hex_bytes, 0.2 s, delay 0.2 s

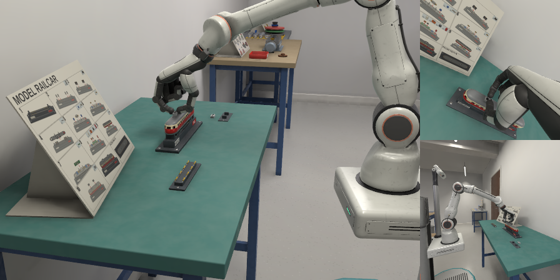R -104 396 1340, -1 100 1, -96 -1 28, 0, tips 23 51 154, 28 79 157, 9 64 90, -14 61 81, -31 59 73. Base. Camera 485, 0 34 94, 100 0 0

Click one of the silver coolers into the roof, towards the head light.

7F87F682E800800800FEE7F47FE809800800800800800800800800800800800800800800800
